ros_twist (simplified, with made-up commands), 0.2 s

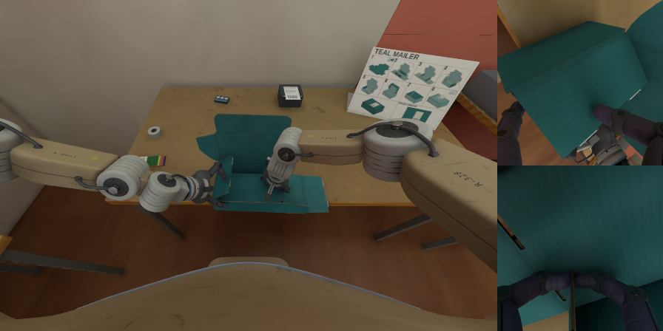R 429 -92 -2, 24 -1 -97, 44 89 10, 0, tips 0 -17 124, 0 -1 127. L 375 79 112, 48 -49 -73, 79 -12 60, 80, tips 0 22 129, 0 -75 147. Base. Head 0 55. Camera 87 3 633, 57 0 -82, 0 -100 0

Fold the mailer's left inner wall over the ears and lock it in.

right_twist: {linear: {x: 0.000, y: -0.002, z: 0.000}, angular: {x: 0.00, y: 0.00, z: 0.00}}
right_gripper: {position: 0.000}
right_thumb: {thumb_x: 0.000, thumb_y: 0.000, thumb_z: 0.000}
right_index: {index_x: 0.000, index_y: 0.000, index_z: 0.000}
left_twist: {linear: {x: 0.023, y: -0.055, z: -0.069}, angular: {x: 0.66, y: 0.78, z: -0.30}}
left_gripper: {position: 0.076}
left_thumb: {thumb_x: 0.000, thumb_y: 0.000, thumb_z: 0.000}
left_index: {index_x: -0.005, index_y: -0.002, index_z: -0.002}
cmd_vel: {linear: {x: 0.000, y: 0.000}, angular: {z: 0.00}}
head: {pan: 0.00, tilt: 0.00}
